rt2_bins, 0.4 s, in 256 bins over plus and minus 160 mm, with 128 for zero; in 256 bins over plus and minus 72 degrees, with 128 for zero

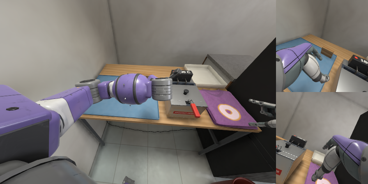R 527 -334 254, 53 40 -74, 73 22 65, 64, tips 15 -8 124, 15 99 126, 6 44 75, -10 40 66. L 508 98 272, 64 -28 -72, -40 -92 0, 37, tips 15 -11 124, 15 -83 126, 6 -43 74, -10 -41 65. Base. Head 26 45. Camera 95 35 613, 64 31 -71, 43 -90 0

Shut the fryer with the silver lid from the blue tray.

1 128 128 128 128 128 128 84 128 128 128 128 128 128 128 128 128 128 128 128 128 128 128 128 128 128 157 128 128 128 128 128 128 128 128 128 128 128 128 128 128 128 128 128
